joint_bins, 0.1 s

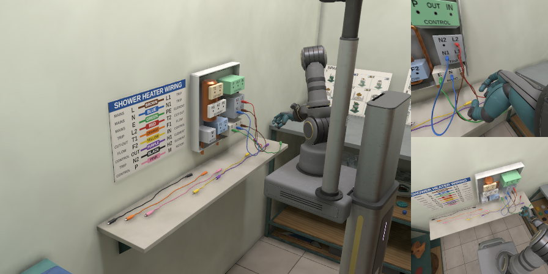R joints 33 21 -30 132 -79 -59 96, 381 -228 183, 52 53 -67, 74 -67 4, 12, tips 14 22 91, 14 56 91, 5 36 62. Torso joints 590. Base. Camera -510 1363 835, 59 -72 -37, -77 -63 1

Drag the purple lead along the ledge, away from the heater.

123 126 131 133 122 128 124 38 128 128 128 128 128 128 128 128 128 128 128 128 128
